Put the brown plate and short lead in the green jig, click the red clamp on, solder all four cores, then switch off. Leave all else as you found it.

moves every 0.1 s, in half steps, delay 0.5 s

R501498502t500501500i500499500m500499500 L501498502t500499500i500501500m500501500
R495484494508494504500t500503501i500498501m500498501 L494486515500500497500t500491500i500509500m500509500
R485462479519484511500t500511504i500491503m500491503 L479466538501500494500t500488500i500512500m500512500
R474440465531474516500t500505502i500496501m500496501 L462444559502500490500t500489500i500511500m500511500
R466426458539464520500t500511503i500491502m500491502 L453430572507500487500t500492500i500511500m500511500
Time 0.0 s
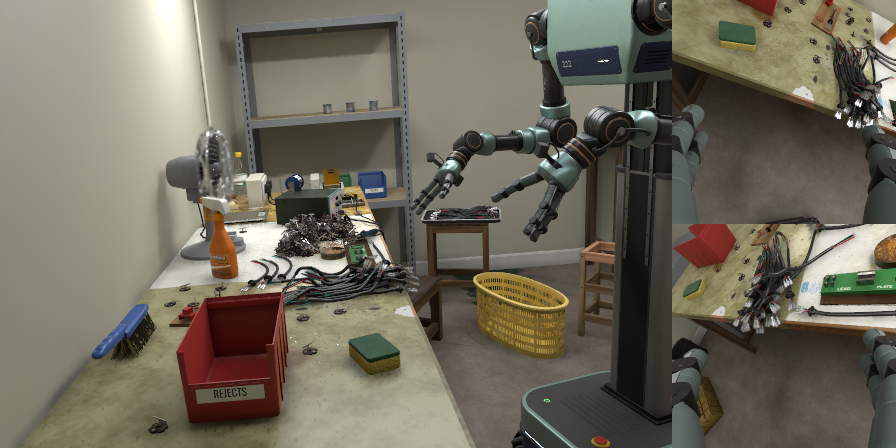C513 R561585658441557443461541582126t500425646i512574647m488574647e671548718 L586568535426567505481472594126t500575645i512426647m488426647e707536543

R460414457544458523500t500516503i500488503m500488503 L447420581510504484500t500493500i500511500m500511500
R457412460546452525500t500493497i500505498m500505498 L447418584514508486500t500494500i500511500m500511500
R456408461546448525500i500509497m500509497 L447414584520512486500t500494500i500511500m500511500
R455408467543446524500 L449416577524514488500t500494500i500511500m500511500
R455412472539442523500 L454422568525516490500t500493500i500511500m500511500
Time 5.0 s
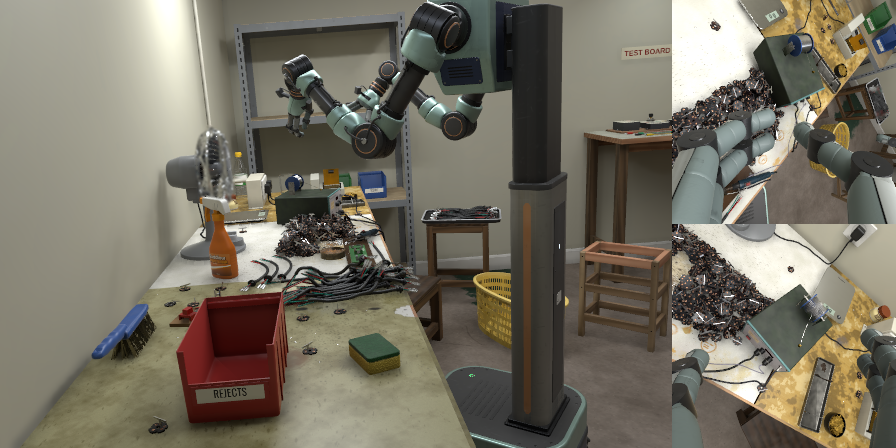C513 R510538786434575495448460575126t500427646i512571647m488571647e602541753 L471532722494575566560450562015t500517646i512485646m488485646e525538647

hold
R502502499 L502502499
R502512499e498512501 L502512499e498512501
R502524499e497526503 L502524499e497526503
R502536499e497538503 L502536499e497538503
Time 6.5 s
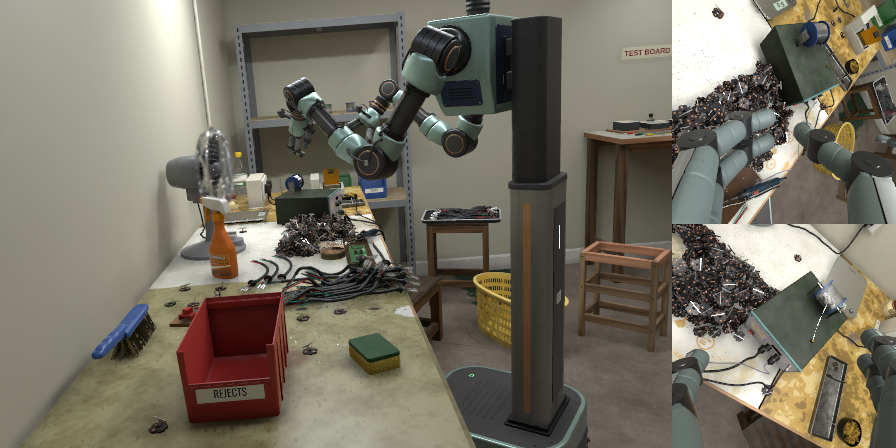C513 R510555786434575495448460575126t500427646i512571647m488571647e603555753 L471549722494575566560450562015t500517646i512485646m488485646e525552646

R502540499e498542501 L502542499e498542501
R502542499e500542500 L502542499e500542503
R502538499e498542501 L502538499e498542504
R502540499e498542501 L503540500e498542504
R502540499e498542501 L503540500e500542503
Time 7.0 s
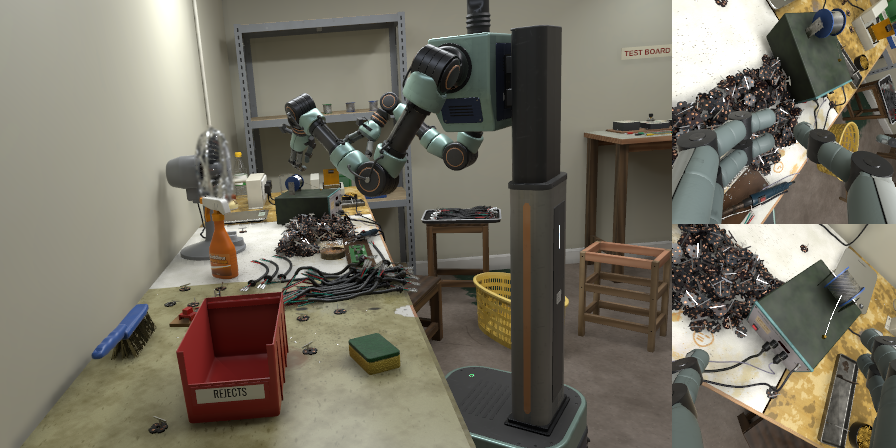C513 R510566786434575495448460575126t500427646i512571647m488571647e603566753 L471560722494575566560450562015t500517646i512485646m488485646e525564646

R502542499e498542501 L502540499e498542501
R502542499e498544501 L502540499e498542501
R502538499e497542503 L502538499e497542503
R502530499e494540505 L502532499e495540504
R503520500e494530505 L502520499e493530503
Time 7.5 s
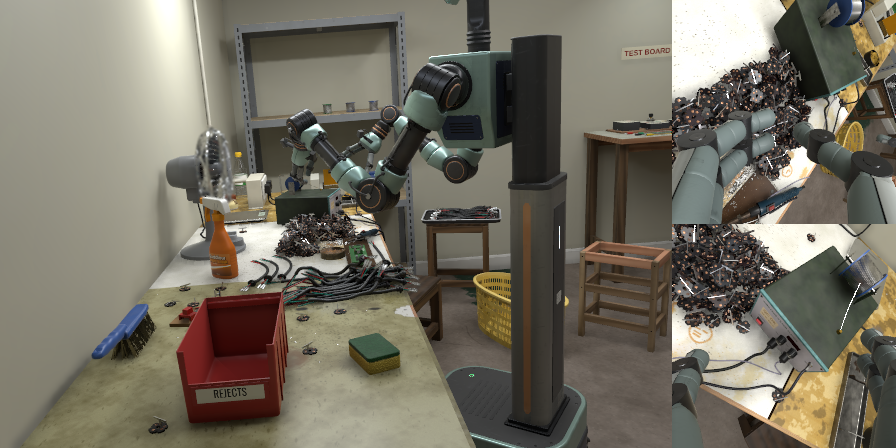C513 R510577786434575495448460575126t500427646i512571647m488571647e603577753 L471571723494575566560450562015t500517646i512485646m488485646e525575646

L502508499
hold
R503498497
hold
hold
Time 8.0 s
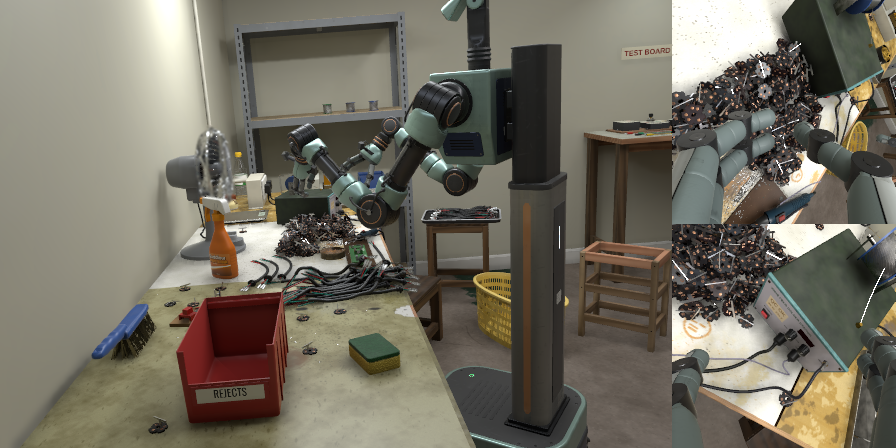C513 R510587786434575495448460575126t500427645i512571647m488571647e602588753 L471581722494575566560449562015t500517646i512485646m488485646e525586647

R479512486510482502500 L486500527495496504500
R456520471520462502500 L473502555493492508500
R449522462529444505500 L464500586493492511500
R456514461535436505500 L458500598497494513500
R469506461536432507500 L461492608504496515500
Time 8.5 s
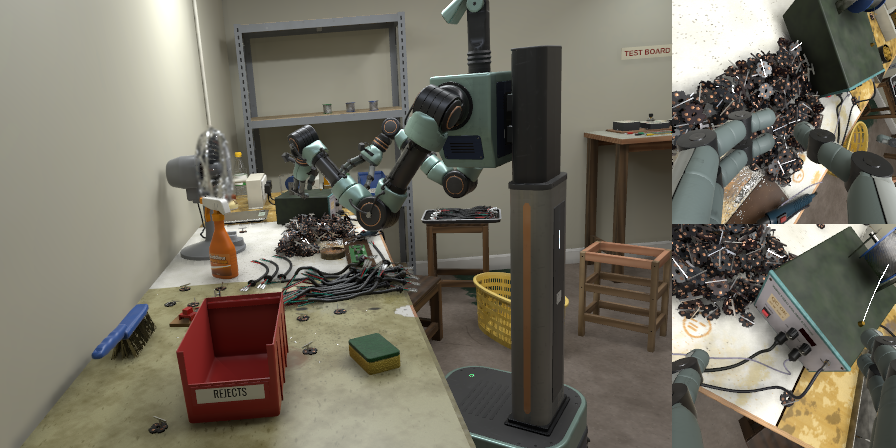C513 R510587786434575495448460575126t500427645i512571647m488571647e602590753 L471581722494575566560450562015t500517646i512485646m488485646e524587647

R476498460538432508500 L465490613510498515500
R479500461537432511500 L471486616516500513500
R477506465536432512500 L472486615520504512500
R467522472530438512500 L474488611523506512500
R459534481524450511500 L476494604523506512500
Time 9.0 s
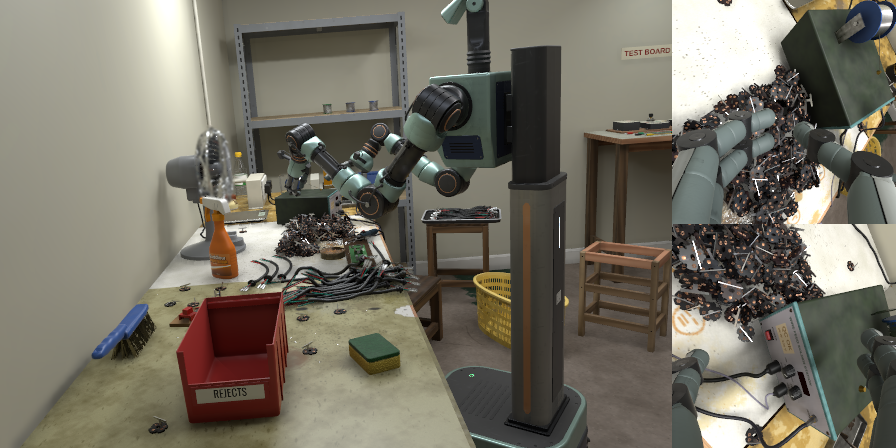C513 R500592779437576485425445538126t500427646i512571647m488571647e595588748 L462582741485576563560456567015t500517646i512485646m488485646e526582664

R460538491516468507500 L480504590522504511500
R469532500508486504500 L485514574519502508500
R483518501 L490526552513502507500
R496504498501500502500 L494532528508500504500
R502498499 L498522510504500502500
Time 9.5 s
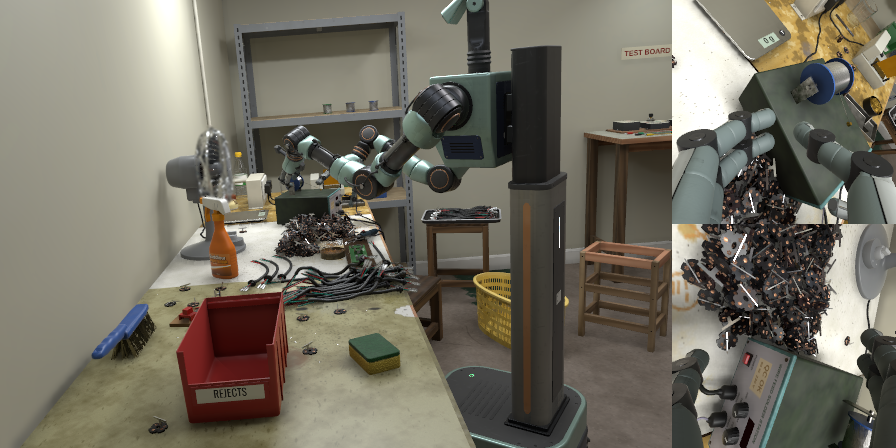C513 R492595770442576472427436475126t500427646i512571647m488571647e587584746 L455579771480564574567454558015t500517646i512485646m488485646e524570678

L500506500
L500500497
hold
hold
hold
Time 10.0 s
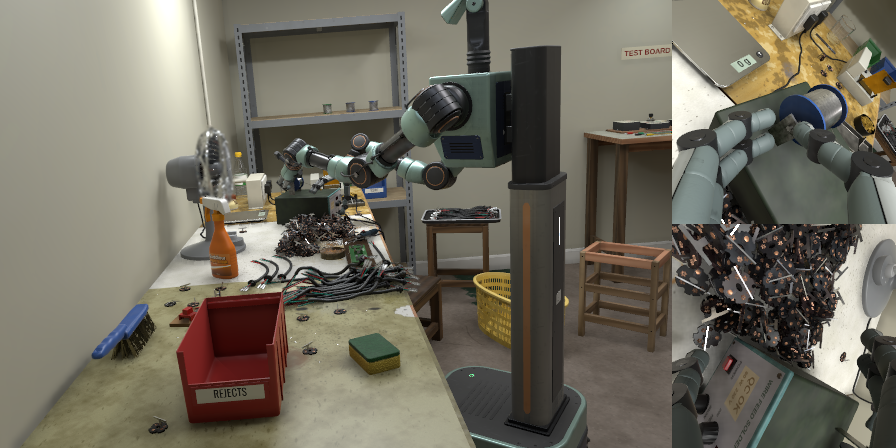C513 R487601770443577470432436464126t500427646i512571647m488571647e584581747 L451585786478554581571451551015t500517646i512485646m488485646e521562683

R502496499 Lt500499499
hold
Lt500498499
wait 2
R490506500 L503514500
R481512502 L504528502501500502500t500497500
R478512505 L503538500
R481510505 L503548500
R483508508 L504556502495502497500
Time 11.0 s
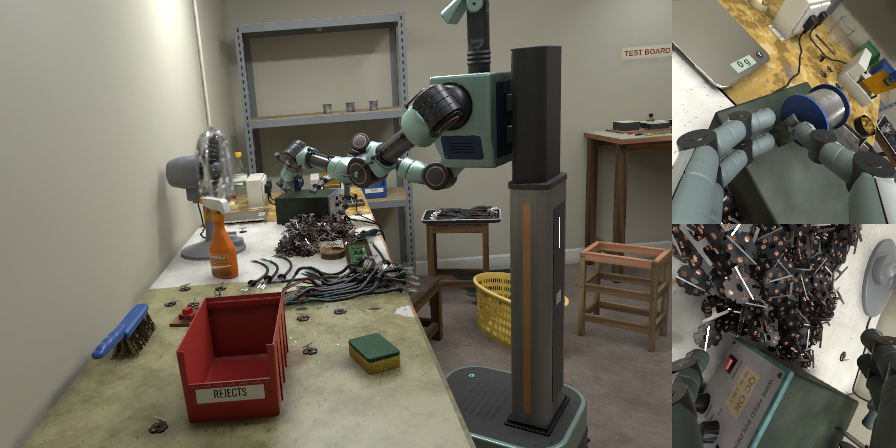C513 R487600770443577470432436465126t500427646i512571647m488571647e584581747 L451585786478554581571451551016t500518645i512485646m488485646e521562683

R483506508 L505562503t500494499
R483502508 L507568505
R482500509 L509572505t500491498
R482500509 L511572507t500489498
R480498511 Lt500487498
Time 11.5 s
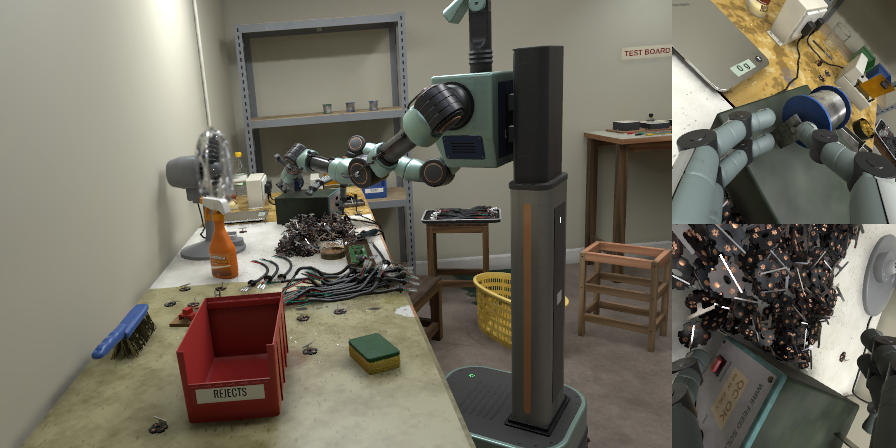C513 R483602770443576470432436464126t500427646i512571647m488571647e582579748 L451586786477550583571450549018t500520646i512485646m488485646e521562682

R479498512t500503501 Lt500486498
R477496513 Lt500485497
R479500512t500506502 Lt500484497
R477498513 Lt500483497
Rt500510504
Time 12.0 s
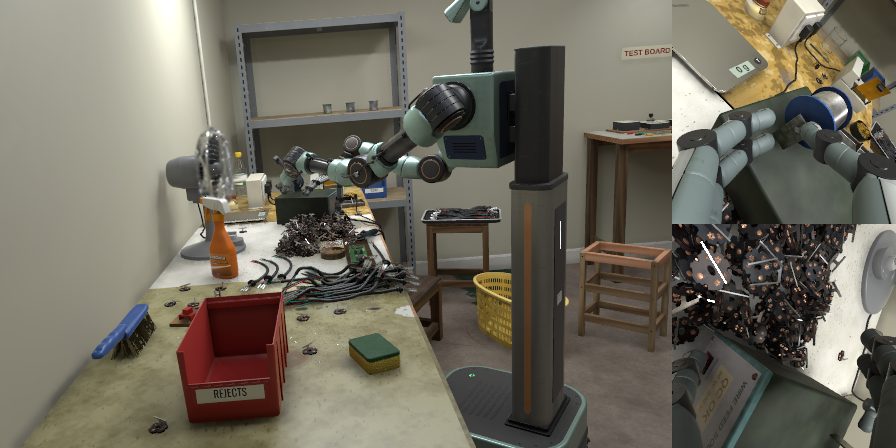C513 R480602770443577470432436465126t500424644i512571647m488571647e579576749 L450586785477548585571448548021t500523646i512485646m488485646e520562682

Rt500512505 Lt500483496
Rt500513505 Lt500482495
R489504512t500515505
R508510507t500516506 Lt500482495
R530514499t500517506 L507570505
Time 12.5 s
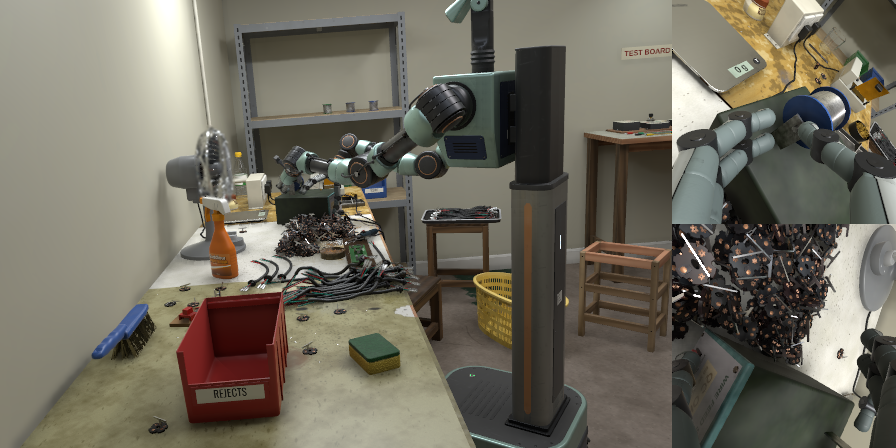C513 R477600771444577470430437466126t500420642i512571647m488571647e576573751 L451586785477547585571448548019t500520647i512485646m488485646e520562682

R545508492t500514505 L507546505t500482494
R548496492t500502501 L507520505t500481494
R530492496t500493498 L505516503
Rt500491497 L501518502
R502498499
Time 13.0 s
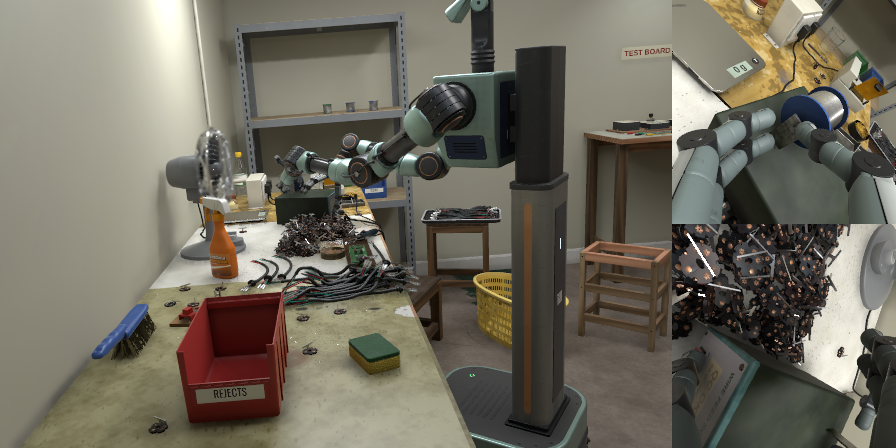C513 R479601771443577471431436466126t500428646i512572647m488571647e577574751 L451586786478547585571448547017t500519646i512485646m488485646e520562682

Lt500489495
Lt500490495
Lt500491496
R497502500 Lt500491496
R496504501 Lt500492497
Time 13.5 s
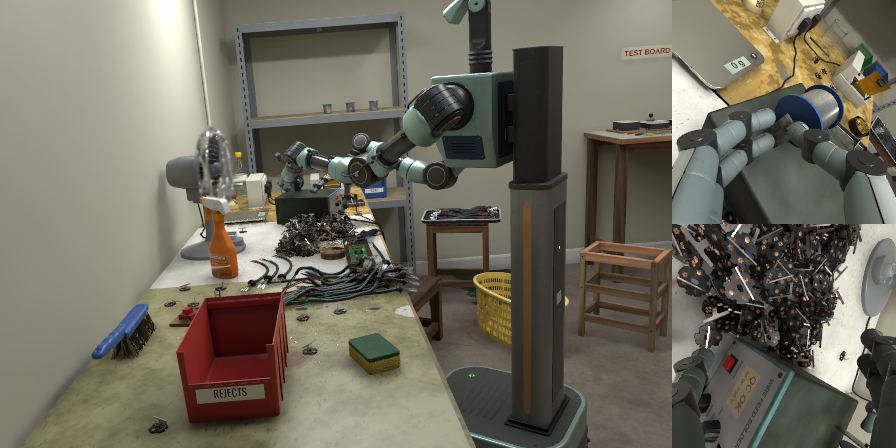C513 R487600770443576471432435465125t500429647i512571647m488571647e584581747 L452585787479551583571449549010t500512645i512485646m488485646e521562683

Lt500492497
Lt500493497
hold
Lt500493497
R509492498499502498500t500507500i500493500m500493500 L500510490493498501500t500501498i500493500m500493500
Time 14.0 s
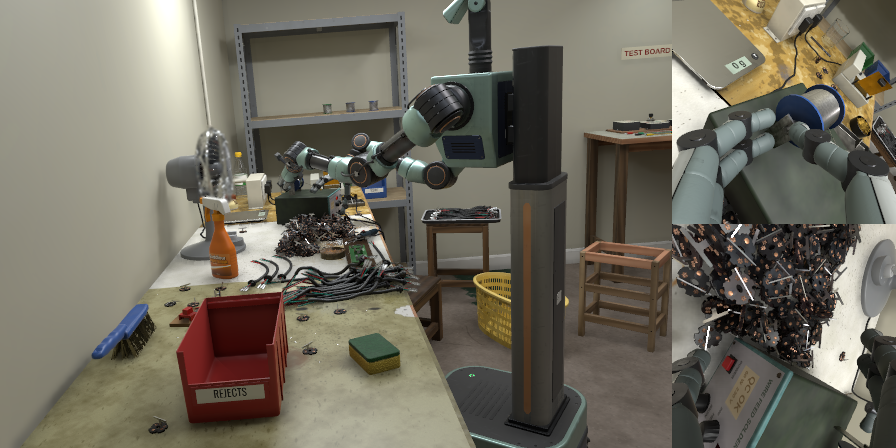C513 R487600769443576470432436465126t500427646i512571647m488571647e584581747 L452585787479552583571450549011t500513645i512485646m488485646e521562683

R532472498499508498500t500512500i500489500m500489500 L498486476488498502500t500512499i500484500m500484500
R558452502497518497500i500489500m500489500 L498470450481496502500t500513499
R583440510495534494500t500508499i500490499m500490499 L498462414473494504500t500511498
R594444521491548492500t500505499i500489499m500489499 L499476390465490505500t500508501
R596458536487560493500t500505500i500489500m500489500 L497492382464488506500i500499500m500499500
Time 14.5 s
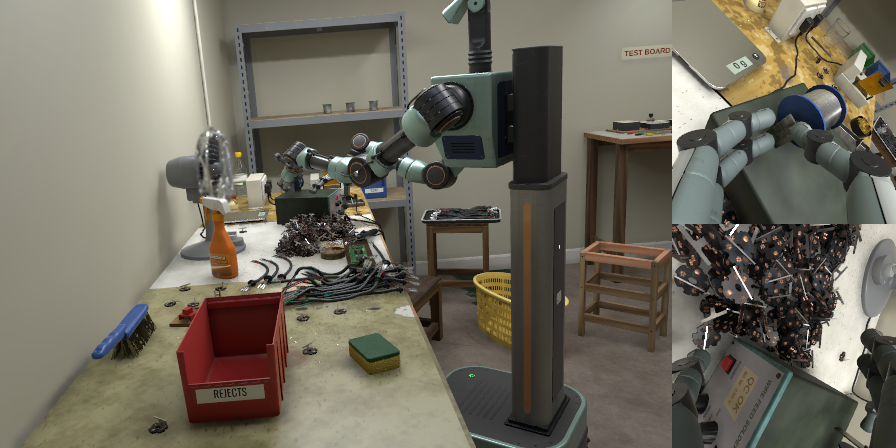C513 R487600769443576470432436465126t500428646i512571647m488571647e584581747 L452585786479552583571450550013t500515645i512484646m488484646e521562683

R593468545483566495500t500506500i500488500m500488500 L498500383467488506500
R598468552480568498500t500507500i500487500m500487500 L503498379468488508500
R599462549479562499500t500508500i500488500m500488500 L510488379473488509500
R599456543477552500500t500509500i500488500m500488500 L519482377480488511500
R594452537477542500500t500509500i500488500m500488500 L524484377485490510500
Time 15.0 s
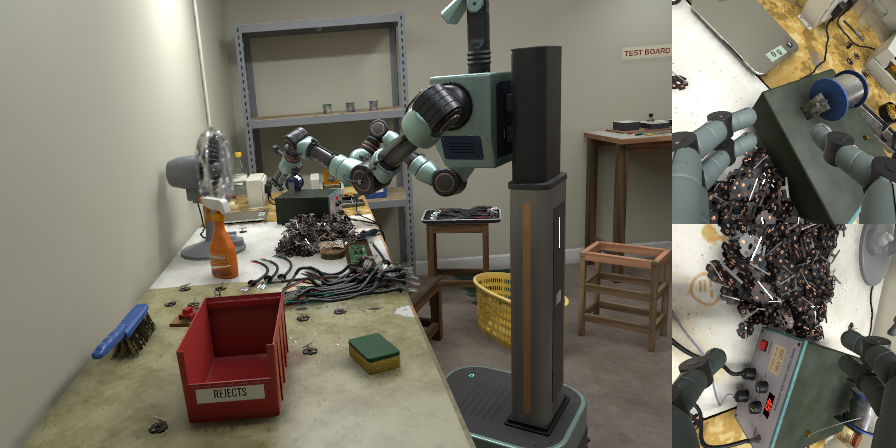C513 R504589773440578483423438488094t500442646i512553646m488553646e591587745 L450581768472568568569464563045t500531644i512469646m488469646e523567680

R582454529477528500500t500509500i500488500m500488500 L527490378488492507500
R559464516482516499500t500509500i500488500m500488500 L528496382488494504500
R531480506t500511500i500488500m500488500 L530502378490494503500
Rt500512500i500489500m500489500 L532506377493496501500
Rt500512500i500495500m500495500 L530508378494498499500
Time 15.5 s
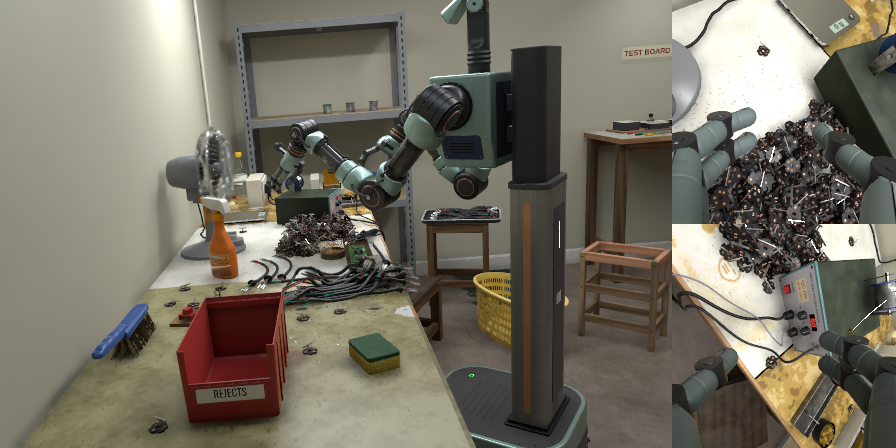C513 R529579786437577502430441540065t500453646i512535647m488535647e612592757 L452579737460578548563485576046t500533645i512469646m488469646e528577673

Rt500513500i500496500m500496500 L530510381494500499500
Rt500513500 L530510391494500499500
Rt500510496i500490497m500490497 L528510398493500498500
Rt500504500i500499500m500499500 L524508411
Rt500510497i500493498m500493498 L520508430497500497500
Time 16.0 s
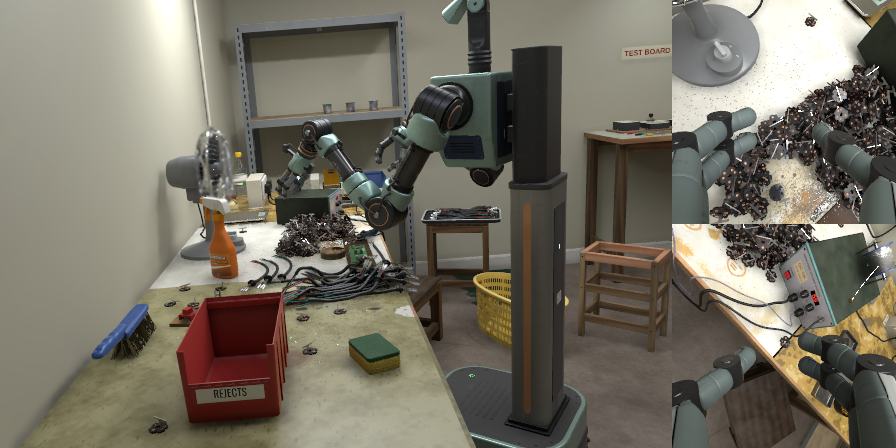C513 R539573789437578501434446553032t500469646i512518647m488518647e630584776 L459579706455580540559494580046t500533645i512469646m488469646e530589654

Rt500498501i500503501m500503501 L513504462
Rt500498501i500503501m500503501 L506500488
Rt500496502
hold
hold
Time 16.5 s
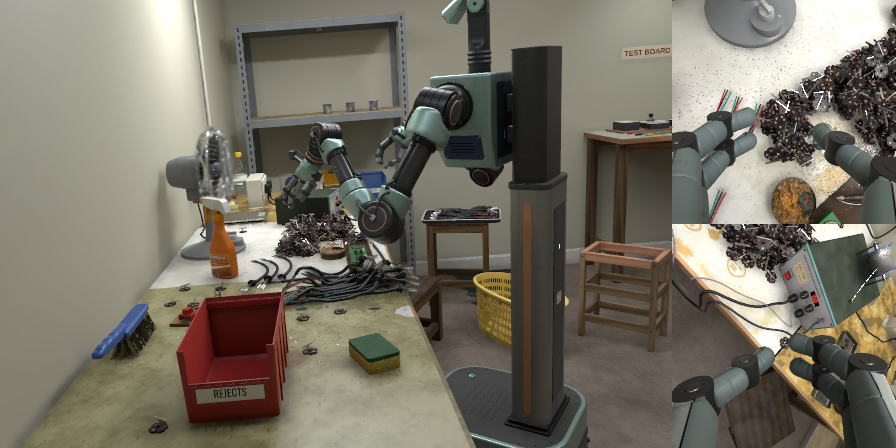C513 R539573789437578501434446553012t500484644i512512646m488512646e630584776 L466582680455582536559497581046t500533645i512469646m488469646e524587612

hold
R506496498 L503498497
R506496498 L503496497
R506496498
hold
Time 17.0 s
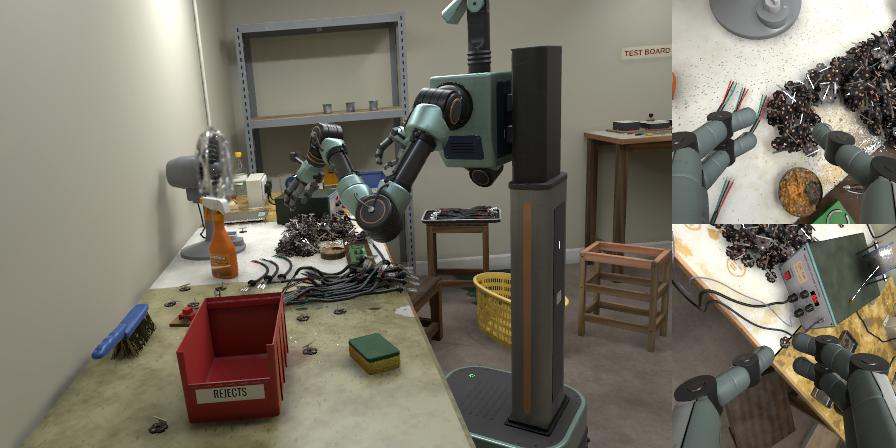C513 R539573789437578501434446553015t500483646i512515647m488515647e630584776 L467582677456583535559497581046t500533645i512469646m488469646e523581600

hold
hold
B500502502
B501505508
B501511516
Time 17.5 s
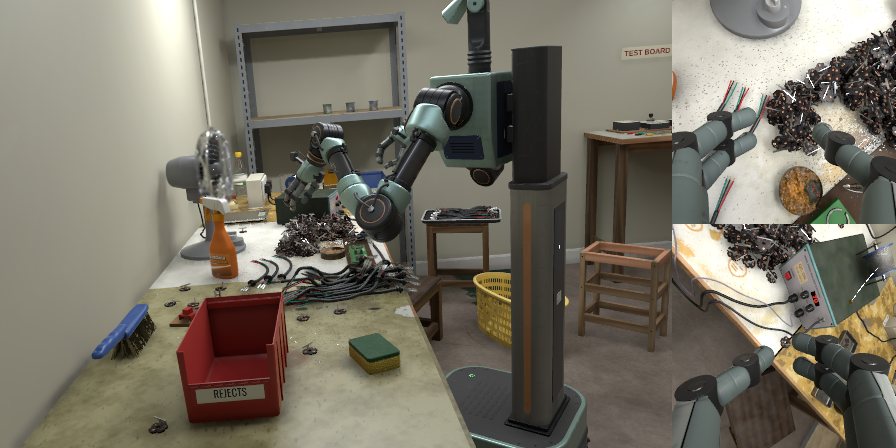C513 R540573789437578501434446553015t500483646i512515647m488515647e631584776 L467582677456583535559497581046t500533645i512469646m488469646e522581599

B502517525
L498500494500500500500 B502522533
L499500493 B503527540
B503531546
B503536553
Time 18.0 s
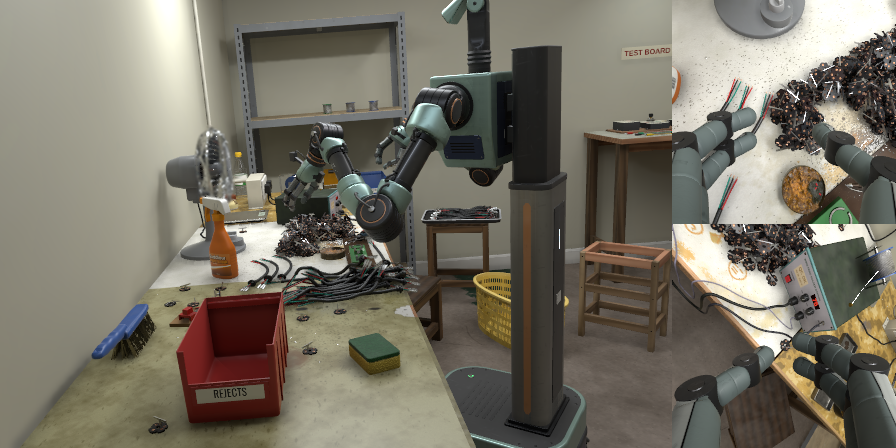C513 R537573787437578500434446552015t500483646i512515647m488515647e629584776 L466582674455583535558497582046t500533645i512469646m488469646e522581598

R502498499 B503540560
B503544565
B503548571
B502550576
R503496497500502500500 B502553580
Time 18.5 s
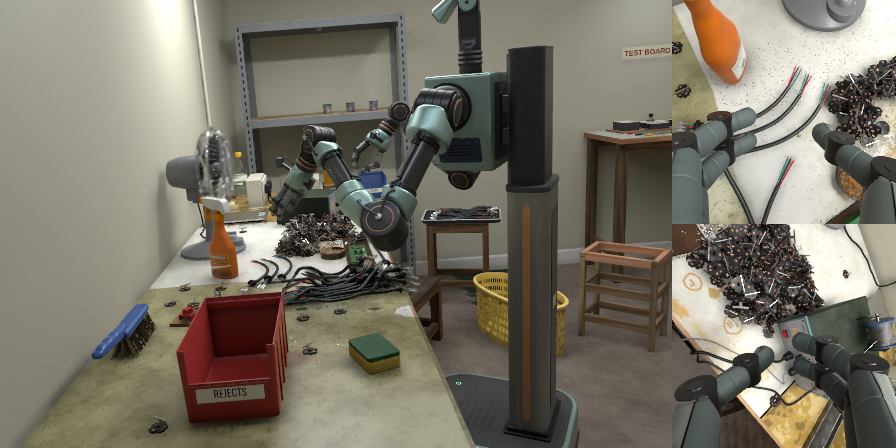C513 R514573765438578491427446542015t500483646i512515647m488515647e609584768 L459582644451583528546497589046t500533645i512469646m488469646e524581579

B503555583
R503496497500500500500 B503557585
B503559588
B503560590
B503560590
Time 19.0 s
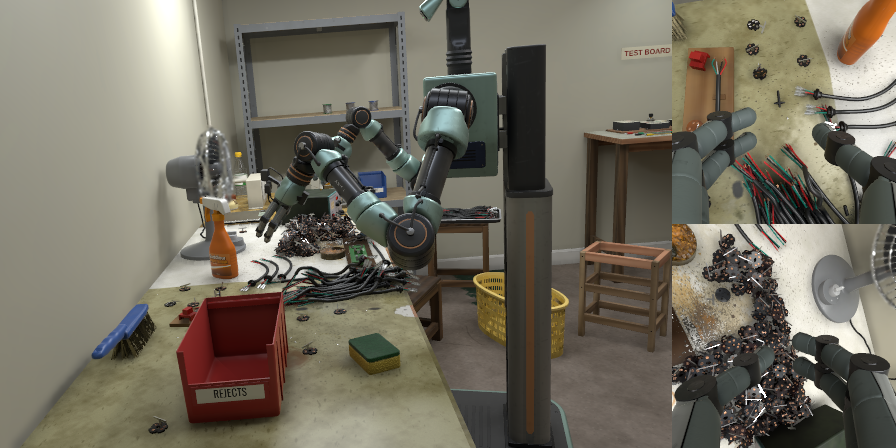C513 R479573718442578476419446523015t500483646i512515647m488515647e572584746 L456582587446583515523497597046t500533645i512469646m488469646e535581541

B503559588
B503558586
R504498505 B503557585
B502554581
B502553579
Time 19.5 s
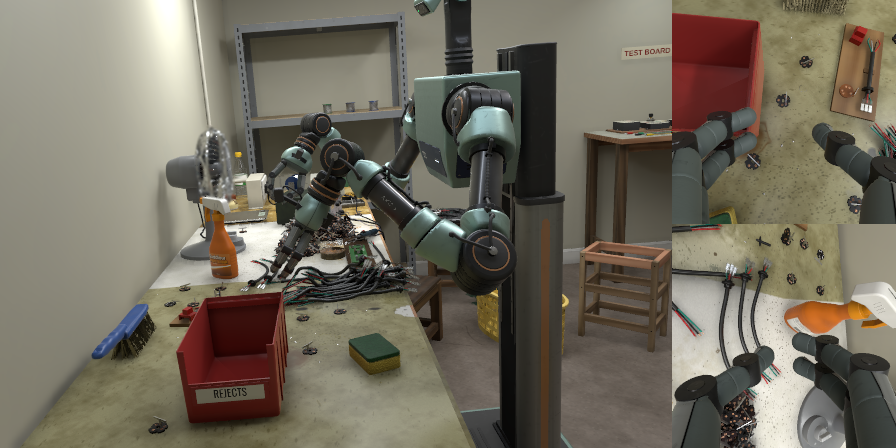C513 R454573650452578460416447497015t500483646i512515647m488515647e535584705 L473582518444583498492497600046t500533645i512469646m488469646e562581499

B503549574
B503546570
B503543564
B503540560
B503535553
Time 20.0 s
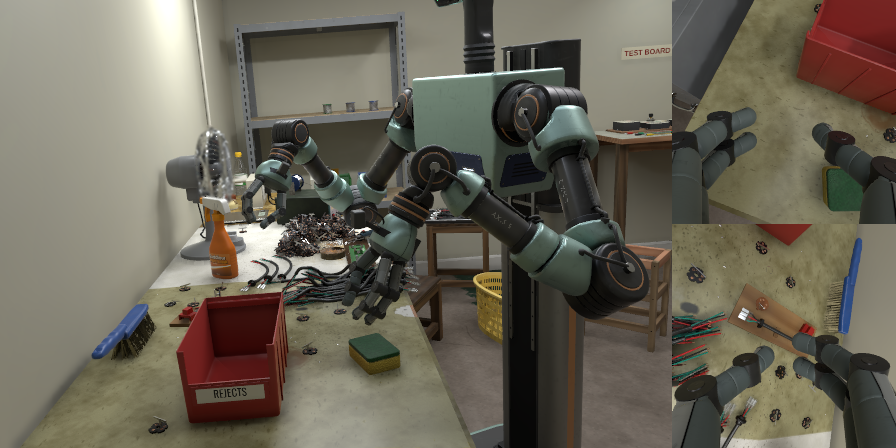C513 R452573578466578447420447472015t500483646i512515647m488515647e511584654 L509582458447583481462497593046t500533645i512469646m488469646e600580466

B503530546
B502526540
B502521531
B502516524
B502511516
